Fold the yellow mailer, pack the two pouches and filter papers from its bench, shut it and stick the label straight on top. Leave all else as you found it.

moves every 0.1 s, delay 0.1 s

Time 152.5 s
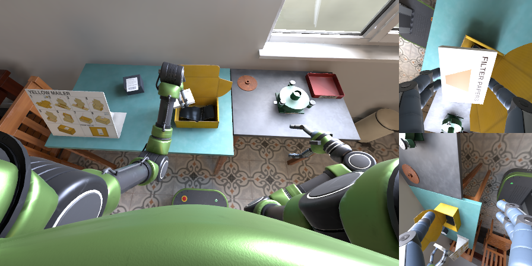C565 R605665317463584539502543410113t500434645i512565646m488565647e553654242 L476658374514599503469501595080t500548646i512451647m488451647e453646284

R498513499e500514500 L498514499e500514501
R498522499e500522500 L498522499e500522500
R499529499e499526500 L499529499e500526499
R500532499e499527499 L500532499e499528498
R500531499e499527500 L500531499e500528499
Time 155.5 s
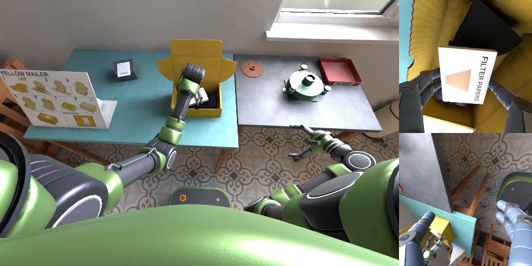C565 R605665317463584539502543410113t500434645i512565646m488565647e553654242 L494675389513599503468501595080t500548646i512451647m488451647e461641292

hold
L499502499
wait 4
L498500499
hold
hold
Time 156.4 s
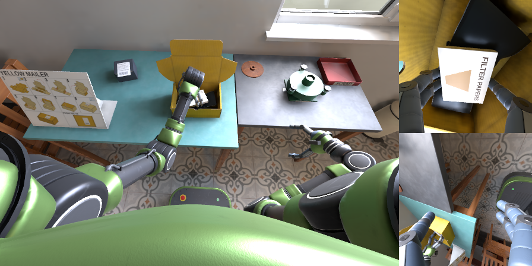C565 R605665317463584539502543410113t500434645i512565646m488565647e553654242 L494677389513599503468501595080t500548646i512451647m488451647e460641292

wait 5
Li500504499
Lt500496500i500502500m500505500
Lt500501500i500499500m500499500
Lt500502500i500498501m500498500
Lt500503500i500497500m500497500
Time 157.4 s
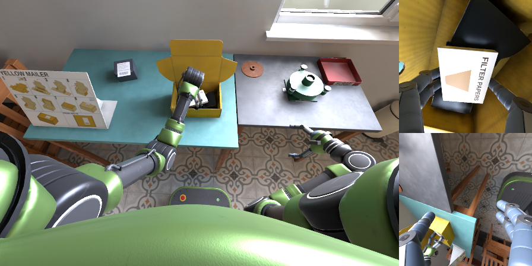C565 R605665317463584539502543410113t500434645i512565646m488565647e553654242 L494677389513599503468501595083t500549646i512449647m488450647e460641292

Lt500504500i500496500m500497500
L499500499t500510500i500492500m500492500
Li500494500
Lm500495500
hold
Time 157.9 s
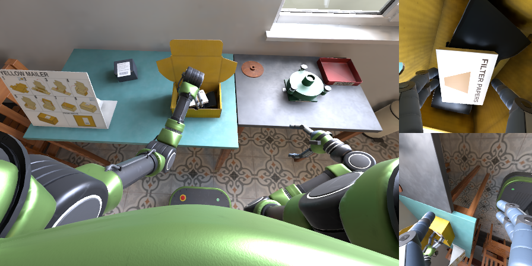C565 R605665317463584539502543410113t500434645i512565646m488565647e553654242 L494677389513599503468501595101t500559646i512442647m488442647e460642292

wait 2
R509497511504494487500t500505500i500495500m500495500 L499477500t500495500i500504500m500505500
R519495522508489473500t500512500i500488500m500488500 L499455499t500488500i500511500m500511500
R528493532512484462500t500512500i500488500m500488500 L498436498m500512500
R530493534513482458500t500512500i500488500m500488500 L496431496500501499500t500488500i500511500m500512500
R529491536514482458500t500512500i500488500m500488500 L492430492500501497500t500488500i500511500m500512500
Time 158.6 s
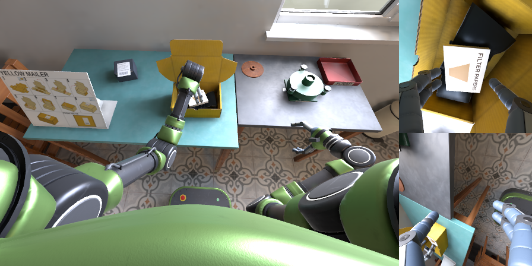C565 R611664324483589543525546415092t500445646i512554646m488554647e557654244 L493664388514599504468501595081t500549646i512451647m488452647e462639295

R527489536514482458500t500512500i500488500m500488500 L488431489500502495500t500488500i500511500m500512500
R524486537514482457500t500512500i500488500m500488500 L480437489501503493500t500488500i500512500m500512500
R521482537514482457500t500512500i500488500m500488500 L471445491502505491500t500488500i500512500m500512500
R517479538514481457500t500512500i500488500m500488500 L459458499504507488500t500495500i500511500m500505500
R514475539514481457500t500504500i500497500m500497500 L448470507506509485500t500495500i500505500m500505500
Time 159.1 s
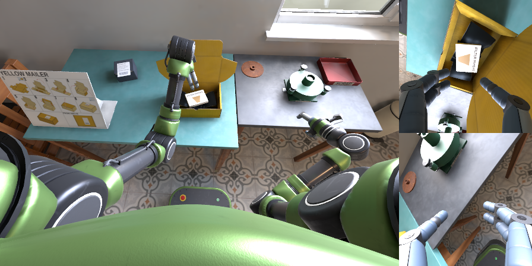C565 R624658341524575561573528437055t500464646i512535647m488536647e559653247 L485637385524597505473501596045t500531646i512468647m488469647e458637301

R510472540514481457500t500509498i500493499m500493499 L439481514509509482500t500496499i500502499m500503499
R506470540514481457500t500503500i500497500m500497500 L433488518511508479500t500489497i500506498m500508498
R501468539514481458500t500505500i500495500m500495500 L430491520514505478500t500497499i500504499m500503499
R497467538514481458500t500504500i500497500m500497500 L429492520517502476500t500502501i500501501m500500501
R492466537514481458500t500517495i500487497m500487497 L429492520520499476500i500498501m500498501
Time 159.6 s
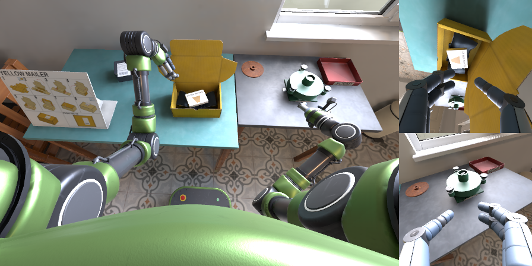C565 R627645358540541582591487462041t500471645i512529646m488529646e563653251 L460631393550585516482492598035t500526644i512474646m488474646e440639299

R488466536514482457500t500504500i500497500m500497500 L432494520521497476500
R483466535514482457500t500497501i500501501m500501501 L442499526520495478500t500501500
R478466534514481457500 L456505530517494481500
R474467532514481458500t500494501m500503501 L474506524512495488500
R471468530514481458500i500501500 L488504514
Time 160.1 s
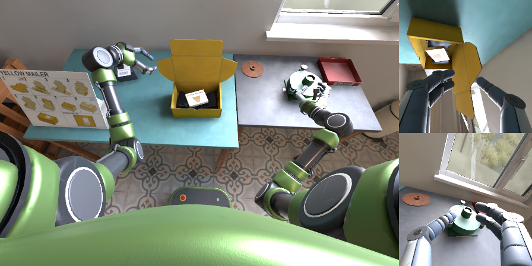C565 R621631373530502595577440477038t500472645i512528647m488528647e565652255 L439630404570560537472475593039t500529645i512472647m488473647e429641294

R468471528514481458500
R465473525514481458500
R462476523514481458500
R459478521514481457500
R456482519514481457500
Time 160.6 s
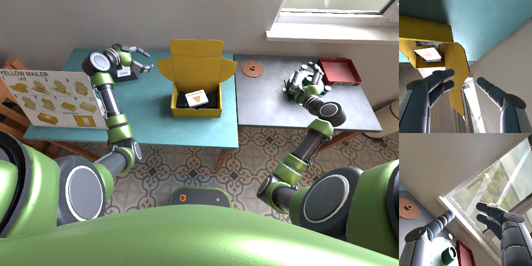C565 R605620384496475597536409478039t500471645i512528647m488528647e567651261 L438631406571558540471473592039t500529645i512472647m488473647e428641293

R455485517514482457500
R455488515514482458500
R455491513514482458500
R456495512515482458500
R456498511515482457500
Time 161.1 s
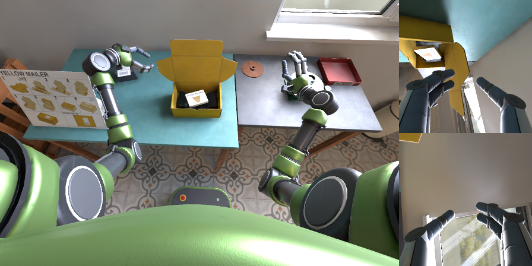C565 R588615390459471587492407465039t500471645i512528647m488528647e569649268 L438631406571558540471473592039t500529645i512472647m488473647e428641293

R457502510515482457500
R458504509515482457500
R460508508515483458500
R463509508515483458500
R466511508515484457500
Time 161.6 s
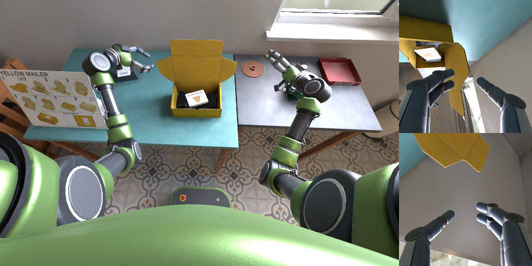C565 R569618394425493566452438438039t500471645i512528647m488528647e569646275 L438631405571559540471473592039t500529645i512472647m488473647e428641293

R468511509515484457500
R472513509516484457500
R474513510516484457500
R478515511516484457500
R480515511516485457500
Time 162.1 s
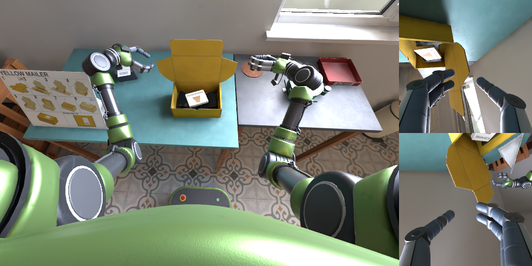C565 R557624398418529550445487417039t500471645i512528647m488528647e568643283 L438631405571559540471473592039t500529645i512472647m488473647e428641293

R481516511516485458500
R482515510516486460500
R487510507512489471500
R493505504507494483500
hold
